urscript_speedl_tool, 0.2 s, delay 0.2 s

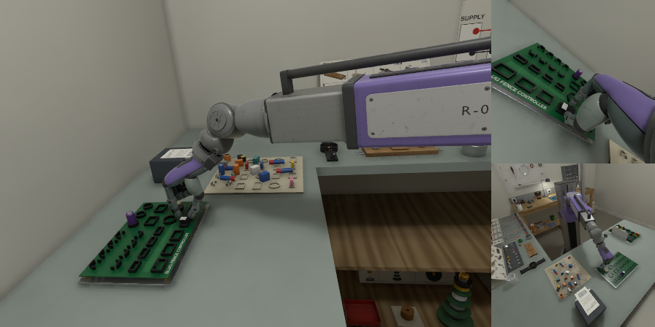R -168 334 566, -5 100 -2, -98 -4 18, 0, tips 15 34 121, 16 64 122, 7 33 70, -8 29 65, -17 31 57. Base. Camera 376, -4 38 93, 99 10 0

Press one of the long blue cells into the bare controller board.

speedl(in_tool([-0.244, -0.035, -0.034, 0.04, -0.05, 0.28]), a=5)
rq_move(204)
set_thumb([0.000, -0.040, 0.002])
set_index([0.000, 0.035, 0.000])
set_middle([0.000, 0.007, 0.032])
set_ring([-0.003, -0.002, 0.015])
set_little([0.001, 0.000, 0.023])
set_base([0.000, 0.000, 0.00])
